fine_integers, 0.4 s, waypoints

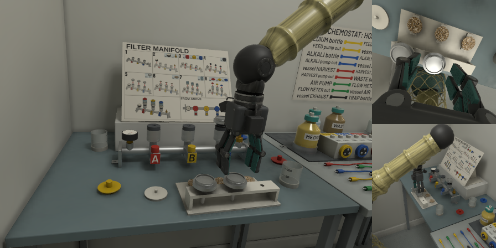R 573 -106 113, 1 0 -100, -31 -95 0, 66. Camera 215 298 362, 79 -54 -29, -54 -84 8
57294,-10591,11322,-31014,4928,-95,6585

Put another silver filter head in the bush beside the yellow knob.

57150,-10574,7603,-31014,4931,-95,6584
